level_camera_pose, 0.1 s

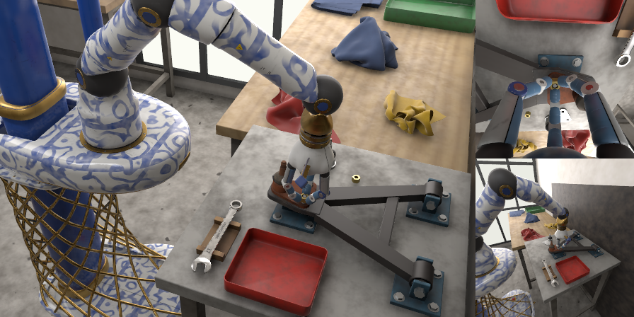R 145 723 782, -3 100 4, -65 -5 76, 11, tips 0 -14 147, 13 6 147, -11 7 146. Base. Camera 801, 0 62 78, 100 0 0
R536681446497600504435495576011t500500500i500500500m500500500 B500500500

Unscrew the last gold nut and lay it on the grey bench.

R536681446497600504407495536000t500514492i484489490m515492491
